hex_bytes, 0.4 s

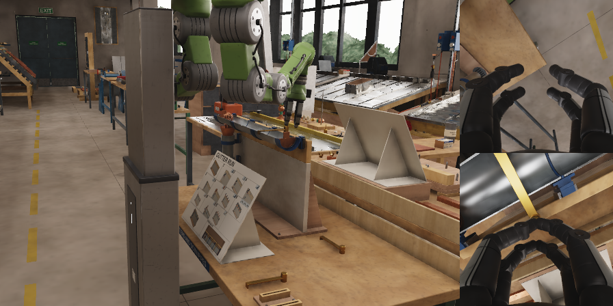R 235 261 1651, -11 99 4, 5 -3 100, 0, tips 18 -3 144, 18 5 144, -18 4 146, -18 -5 146. L -326 295 1911, 0 100 0, -98 0 22, 33, tips 19 24 146, 18 -25 147, -18 -24 147, -18 24 147. Base. Camera 647, 0 22 97, 100 -2 0

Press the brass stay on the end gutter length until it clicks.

810815698800800800FFF80080080080080880D8008008008008008007EB7F6808800800800BC7800800800800800800800800800800800800800800800
